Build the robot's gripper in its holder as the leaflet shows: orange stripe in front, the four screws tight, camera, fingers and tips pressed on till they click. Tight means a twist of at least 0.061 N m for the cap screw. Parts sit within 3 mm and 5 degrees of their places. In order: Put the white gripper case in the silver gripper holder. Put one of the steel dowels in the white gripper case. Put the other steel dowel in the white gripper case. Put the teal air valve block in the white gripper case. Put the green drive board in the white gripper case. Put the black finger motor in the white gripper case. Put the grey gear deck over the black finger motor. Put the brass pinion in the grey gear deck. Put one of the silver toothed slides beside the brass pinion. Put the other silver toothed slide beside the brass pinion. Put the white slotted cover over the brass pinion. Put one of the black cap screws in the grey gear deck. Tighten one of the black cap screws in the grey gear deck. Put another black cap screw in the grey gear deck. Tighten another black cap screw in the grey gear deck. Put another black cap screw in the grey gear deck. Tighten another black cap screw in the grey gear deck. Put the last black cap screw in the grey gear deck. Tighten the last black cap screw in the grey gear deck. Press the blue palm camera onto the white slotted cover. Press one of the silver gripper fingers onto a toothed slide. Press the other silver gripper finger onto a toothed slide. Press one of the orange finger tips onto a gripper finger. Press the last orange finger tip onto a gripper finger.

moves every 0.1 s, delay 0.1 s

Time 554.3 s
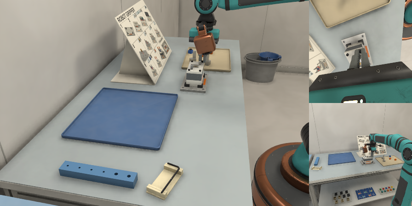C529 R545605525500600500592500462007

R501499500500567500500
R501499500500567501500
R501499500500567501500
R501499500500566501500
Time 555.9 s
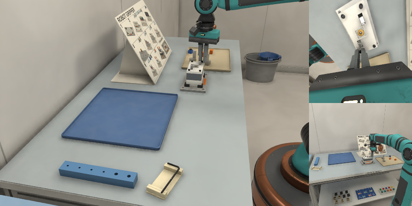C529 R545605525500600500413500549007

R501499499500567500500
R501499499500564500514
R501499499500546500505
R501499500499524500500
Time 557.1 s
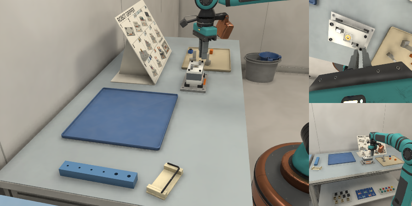C529 R545601525500600500458500591012

R501498500501433501500
R501499500501433501500
R501499500501433501500
R501499499500433500500
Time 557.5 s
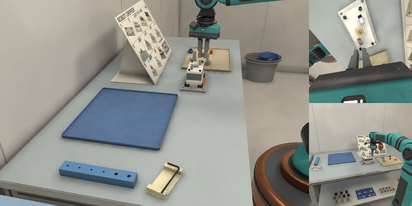C529 R545600525500600500405500531012

R501499500500433500500
R501499500500433500500
R501499500500433501500
R501499500500434501500
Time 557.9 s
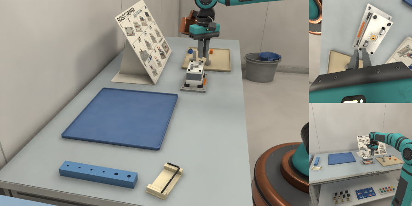C529 R545601525500600500408500461012

R501499500500434500500
R501499500500434500500
R501499500500433500500
R501499500500433501500
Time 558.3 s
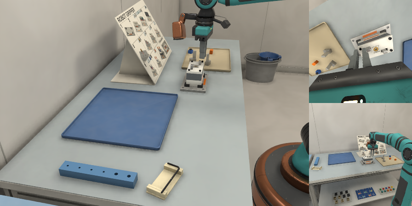C529 R545601525500600500474500403012

R501498500500433501500
R501499500500433500500
R501499500500433500500
R501499500500433500500
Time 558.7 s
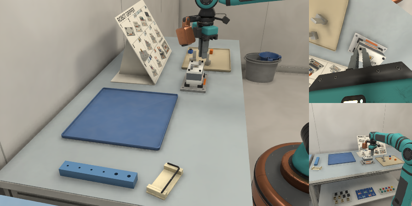C529 R545600525500600500553500415012

R501499500500434500500
R501499499500434500500
R501499499500435500500
R501503500500451500500
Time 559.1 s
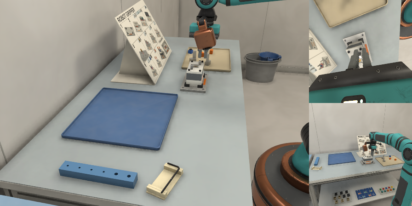C529 R545601525499600500596501471012

R501508500
R501511500500492500500
R501512500
R501508500
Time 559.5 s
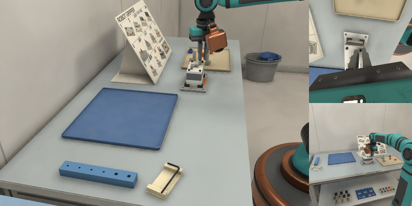C529 R545603525499600500599501514012

R501504500500500500488
hold
hold
hold
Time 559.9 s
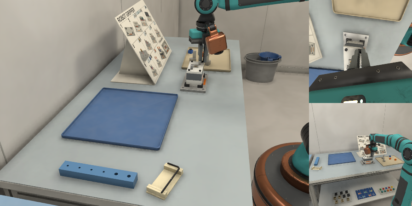C529 R545605525499600500599501514007

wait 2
R501499500500523500500
R501499500500546500500
R501499500500563500500
R501499500500566500500
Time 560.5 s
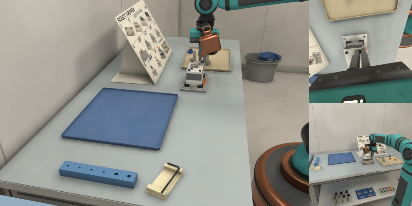C529 R545605525500600500598500481007

R501499500500566500500
R501499500500567500500
R501499500500567500500
R501499499500567500500
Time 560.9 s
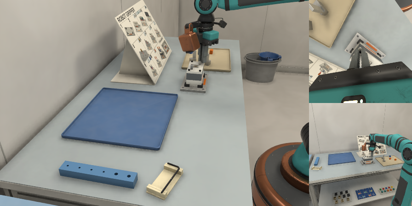C529 R545605525500600500562500422007

R501499499500566500500
R501499499500566500500
R501499500500567501500
R501499500500567501500
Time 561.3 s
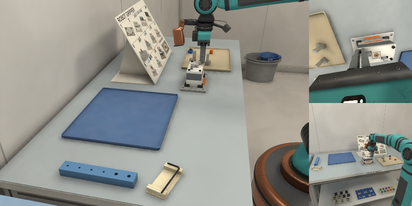C529 R545605525500600500476500403007

R501499500500567500500
R501499499500566500500
R501499499500567500500
R501499499500567500500
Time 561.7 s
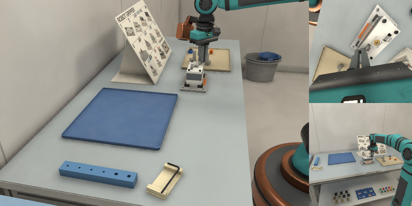C529 R545605525500600500413500451007

R501499499500567500500
R501499499499566500500
R501499499499566500500
R501499499499567500500
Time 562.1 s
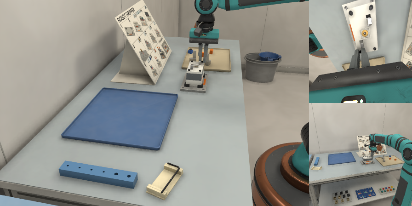C529 R545605525499600500402499521007

R501499499500567500500
R501499499500567500500
R501499499499564500514
R501499499499546500505
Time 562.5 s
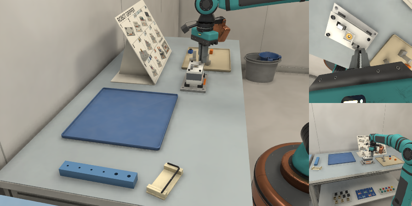C529 R545605525499600501457499590009

R501498500499524500500
R501492500
R501486500500498500500
R501485500500479500500
